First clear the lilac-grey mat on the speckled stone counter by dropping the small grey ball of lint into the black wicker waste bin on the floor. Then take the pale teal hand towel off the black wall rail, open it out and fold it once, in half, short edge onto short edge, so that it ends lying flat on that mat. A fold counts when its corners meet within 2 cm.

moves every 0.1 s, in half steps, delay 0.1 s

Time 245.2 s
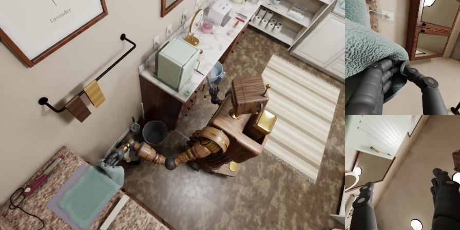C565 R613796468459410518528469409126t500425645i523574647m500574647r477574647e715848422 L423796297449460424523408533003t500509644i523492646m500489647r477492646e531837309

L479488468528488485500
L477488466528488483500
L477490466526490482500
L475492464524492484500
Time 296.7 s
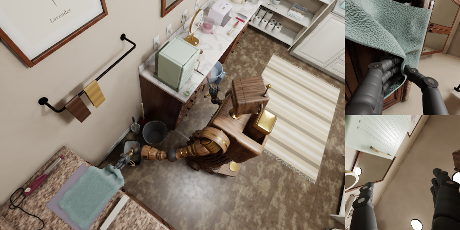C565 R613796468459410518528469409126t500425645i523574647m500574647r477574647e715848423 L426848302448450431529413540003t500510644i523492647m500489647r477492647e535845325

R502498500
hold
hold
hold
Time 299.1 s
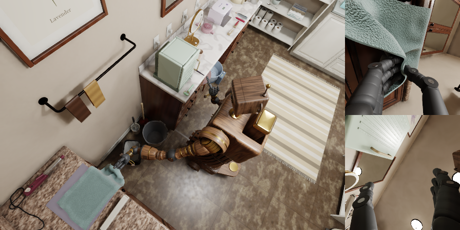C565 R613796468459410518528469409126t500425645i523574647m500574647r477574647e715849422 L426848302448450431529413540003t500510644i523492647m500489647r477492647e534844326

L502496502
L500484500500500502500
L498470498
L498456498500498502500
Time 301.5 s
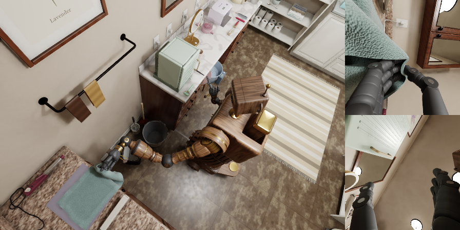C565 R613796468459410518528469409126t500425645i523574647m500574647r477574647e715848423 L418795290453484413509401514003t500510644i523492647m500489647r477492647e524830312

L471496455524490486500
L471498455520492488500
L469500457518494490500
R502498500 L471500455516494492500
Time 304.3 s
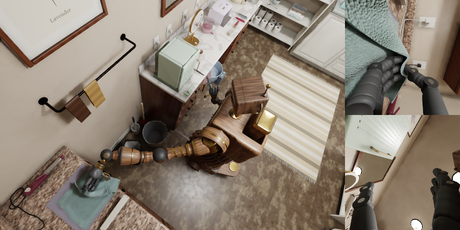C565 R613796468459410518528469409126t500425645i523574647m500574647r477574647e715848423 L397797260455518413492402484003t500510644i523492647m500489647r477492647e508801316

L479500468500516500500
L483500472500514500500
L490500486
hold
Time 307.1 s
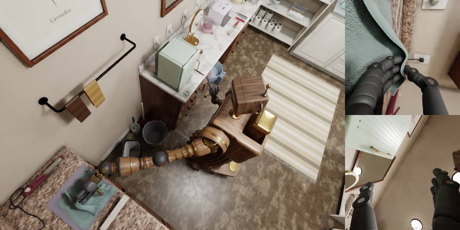C565 R613796468459410518528469409126t500425645i523574647m500574647r477574647e715848423 L388798247438518423489402486003t500510644i523492647m500489647r477492647e508793308

hold
R500500500
hold
hold
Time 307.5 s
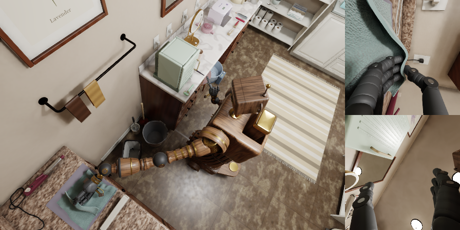C565 R613796468459410518528469409126t500425645i523574647m500574647r477574647e715848422 L389797246438518423489402486003t500510644i523492647m500489647r477492647e509794307

L500498502
hold
hold
hold
hold
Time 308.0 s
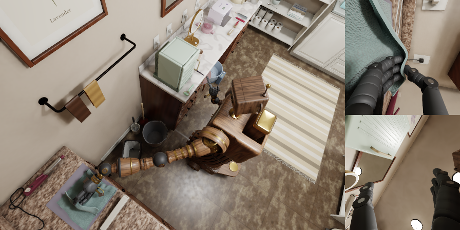C565 R613796468459410518528469409126t500425645i523574647m500574647r477574647e715848423 L389797246438518423489402486003t500510644i523492647m500489647r477492647e509794307

hold
L496500492500504500500
L492500484500510500500
L490498478500514500500
R502498498 L490498476500516500500
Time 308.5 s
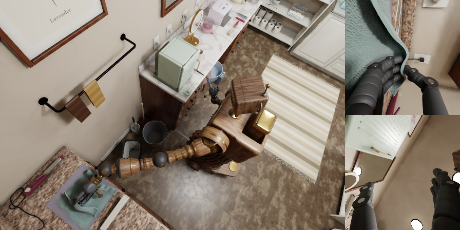C565 R613796469459410518528469409126t500425645i523574647m500574647r477574647e715848423 L388798244436518425488402487003t500510644i523492647m500489647r477492647e509793306

L488498480502516500500
L486500486500518500500
L486500484500520500500
L490500482500518500500
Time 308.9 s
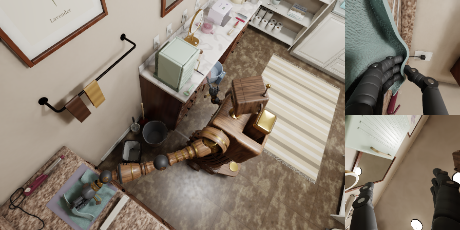C565 R613796468459410518528469409126t500425645i523574647m500574647r477574647e715848423 L385798240427518434487402488003t500510644i523492647m500489647r477492647e510792302

L496498488500510502500
R502500500 L498500496
L500500500500502500500
R500500500 L502498498
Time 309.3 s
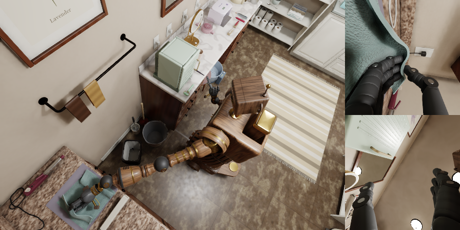C565 R613796468459410518528469409126t500425645i523574647m500574647r477574647e715848423 L384798238422517440486402489003t500510644i523492647m500489647r477492647e511790300

hold
hold
L500500500
hold
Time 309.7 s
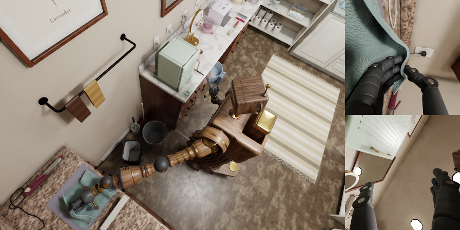C565 R613796468459410518528469409126t500425645i523574647m500574647r477574647e715848423 L384798238421518441486402489003t500510644i523492647m500489647r477492647e511790299

L502498498
R498498500
L500500498
R500500500 L502498498
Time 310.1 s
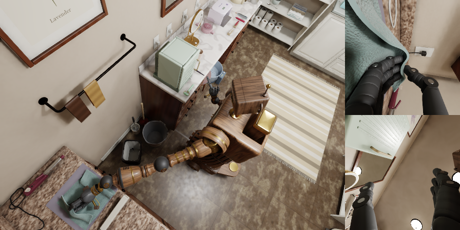C565 R613796468459410518528469409126t500425645i523574647m500574647r477574647e715848422 L384798238421518441486402489003t500510644i523492647m500489647r477492647e511790300

hold
hold
hold
hold
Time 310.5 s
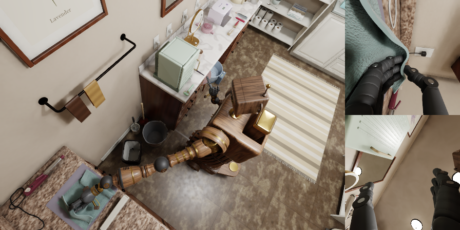C565 R613796468459410518528469409126t500425645i523574647m500574647r477574647e715848422 L384798237422518440486402489003t500510644i523492647m500489647r477492647e511790299

L500500502
hold
hold
hold
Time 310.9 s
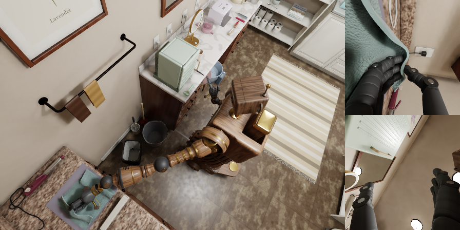C565 R613796468459410518528469409126t500425645i523574647m500574647r477574647e715848423 L384798238422518441486402489003t500510644i523492647m500489647r477492647e511790299

hold
hold
L500498500t500501500r500499500
Lt500504501i500496500m500498500r500495500
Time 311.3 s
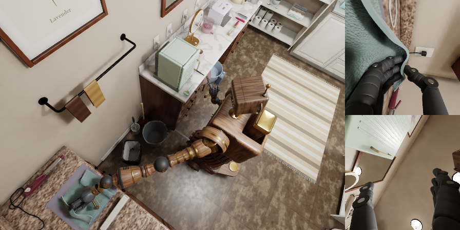C565 R613796468459410518528469409126t500425645i523574647m500574647r477574647e715848423 L383798238422518441486402489003t500510644i523492647m500489647r477492647e511790299

R502498500 L502496498t500508501i500492500m500494500r500492500
Lt500509500i500491500m500493500r500492500
R500500502 L498500504t500507500i500493500r500494500
L498500506
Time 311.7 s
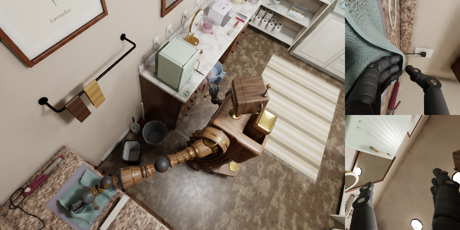C565 R613796468459410518528469409126t500425645i523574647m500574647r477574647e715848423 L384797237422518440486402489015t500517645i523484647m500484647r477484646e511790299

hold
hold
L500500500t500508500i500493500m500492500r500492500
L500500498t500508500i500492500
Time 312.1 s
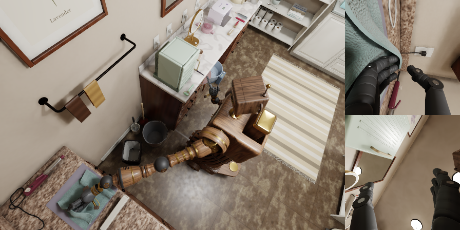C565 R613796469459410518528469409126t500425645i523574647m500574647r477574647e715848423 L384798238421518441486402489020t500520645i523481647m500482647r477482647e511790299

L502498498
L502498496
hold
hold
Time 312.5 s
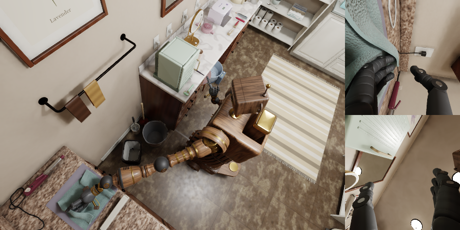C565 R613796468459410518528469409126t500425645i523574647m500574647r477574647e715848423 L384797237422518441486402489035t500527645i523474647m500474647r477474647e511790299

Li500499499
R500498498
L502498500
R498500500 L500500500i500499500
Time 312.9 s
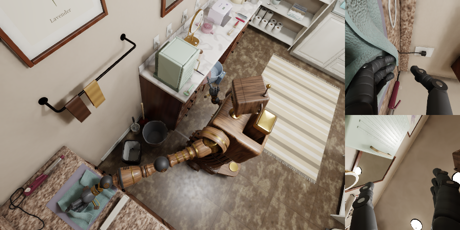C565 R614796468459410518528469409126t500425645i523574647m500574647r477574647e715848422 L384797238421518441486402489035t500527645i523474646m500474647r477474647e511790300

L500500498
L502498498
Li500500501
hold
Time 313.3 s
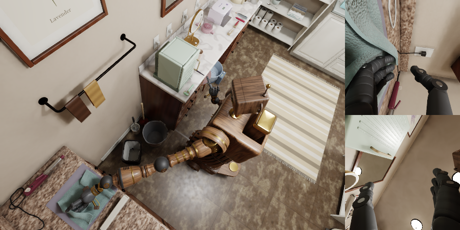C565 R613796468459410518528469409126t500425645i523574647m500574647r477574647e715848422 L384797238422518441486402489035t500527645i523473646m500474647r477474647e511790299

Li500501500
L500498502
hold
hold
R500500502 L502496494500500498500
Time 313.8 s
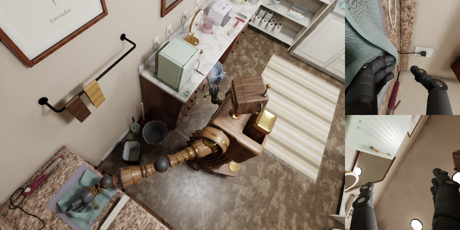C565 R613796468459410518528469409126t500425645i523574647m500574647r477574647e715848423 L384797238422518441486402489035t500527645i523474647m500474647r477474647e511790299

L506494486502500496500
R502498498 L512492476504500496500
R502498498 L512492476504500496500
R500500500 L508496482504502496500
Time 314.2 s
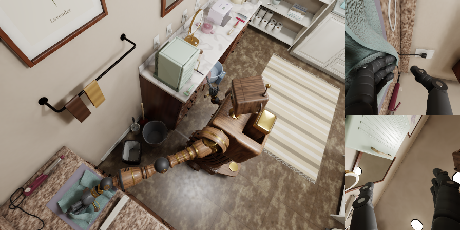C565 R613796468459410518528469409126t500425645i523574647m500574647r477574647e715848423 L386797234422520441484402488035t500527645i523474647m500474647r477474647e512789297

L506498486504504496500
L508498482502504496500
R502498500 L510498480502504496500
L512500480502506496500
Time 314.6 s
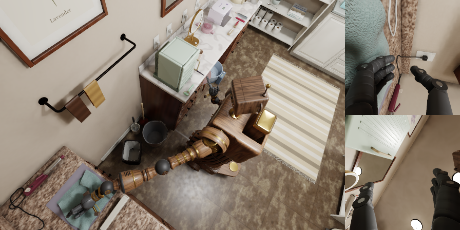C565 R613796468459410518528469409126t500425645i523574647m500574647r477574647e715848423 L387796230422524443481403486035t500527645i523474647m500474647r477474647e513788295

L510500480
L506498486
L504498496502502500500
R502500500 L504496496
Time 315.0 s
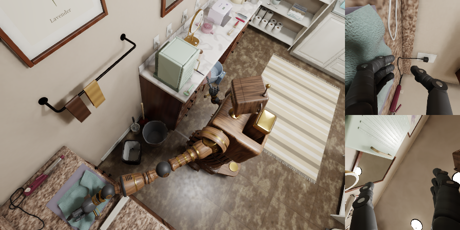C565 R613796469459410518528469409126t500425645i523574647m500574647r477574647e715848423 L388796227420526445478403486035t500527645i523474646m500474647r477474647e514789292

hold
R496500500
L502500498
hold
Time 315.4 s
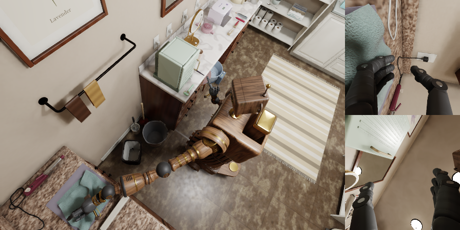C565 R613796468459410518528469409126t500425645i523574647m500574647r477574647e715848423 L389796227420526446478404485035t500527645i523474646m500474647r477474647e514789291

L502500498
L500500500
L500496502
L502482510500498498500
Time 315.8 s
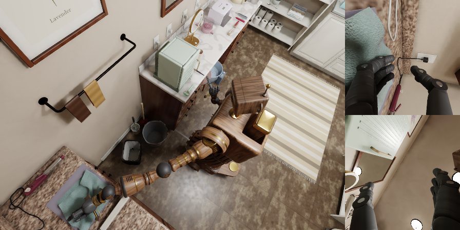C565 R613796468459410518528469409126t500425645i523574647m500574647r477574647e715848423 L389796227420526446478404485035t500527645i523474646m500474647r477474647e515789291

L508466516
L518444520502496496500
R502498498 L521428532504496496500t500495500i500504500m500505500r500504500
L523432552506494494500i500505500m500506500r500505500
